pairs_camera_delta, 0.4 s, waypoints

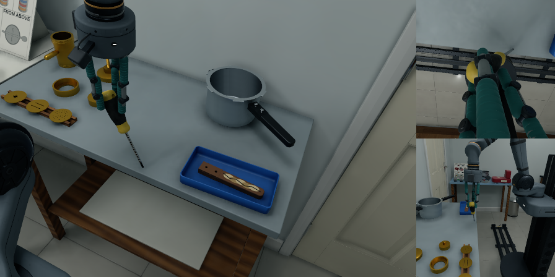R -207 -80 670, -16 68 72, 89 -22 40, 36. Base. Camera 592, 10 -71 -69

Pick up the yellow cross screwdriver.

position x=+52 y=+13 z=-31 rotation rx=+13.1 ry=-13.3 rz=+15.7 grip=-35
